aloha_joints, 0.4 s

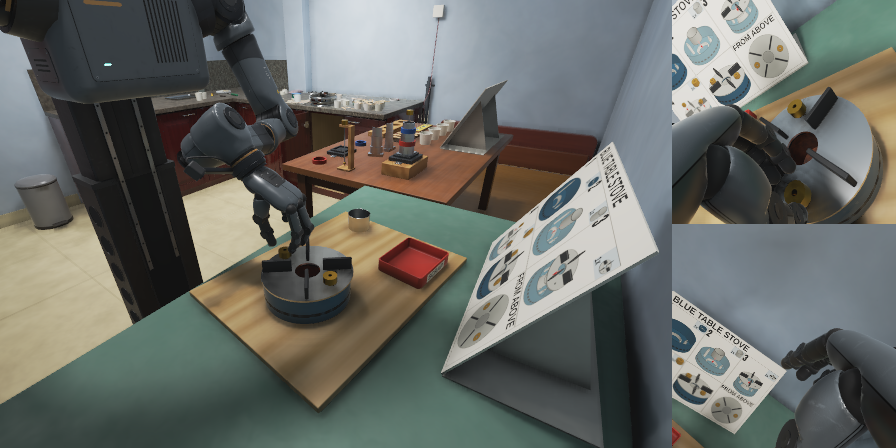R joints 111 35 -66 66 -103 90 -126, 598 69 558, 0 0 -100, 100 0 0, 96, tips 17 -13 122, 29 106 124, 6 107 125, -18 107 121. L joints 18 18 -64 109 -14 -96 83, 441 -5 103, 0 1 -100, -96 -27 0, 28, tips 17 -24 124, 26 -69 125, 6 -69 124, -13 -40 67. Torso joints 779. Camera 823 -386 424, -50 73 -47, 83 56 -1
[0.311, 0.316, -1.120, 1.899, -0.237, -1.679, 1.443, 0.29, 0.017, -0.024, 0.124, 0.026, -0.069, 0.125, 0.006, -0.069, 0.124, -0.013, -0.040, 0.067, 1.934, 0.617, -1.159, 1.157, -1.792, 1.563, -2.196, 1.00, 0.017, -0.013, 0.122, 0.029, 0.106, 0.124, 0.006, 0.107, 0.125, -0.018, 0.107, 0.121, 0.779]

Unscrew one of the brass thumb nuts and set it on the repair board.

[0.448, 0.717, -1.150, 2.090, 0.268, -1.055, 0.737, 0.30, 0.017, -0.024, 0.124, 0.025, -0.069, 0.125, 0.006, -0.069, 0.124, -0.013, -0.040, 0.067, 1.933, 0.616, -1.160, 1.155, -1.792, 1.563, -2.197, 1.00, 0.017, -0.013, 0.122, 0.029, 0.106, 0.124, 0.006, 0.107, 0.125, -0.018, 0.107, 0.121, 0.780]
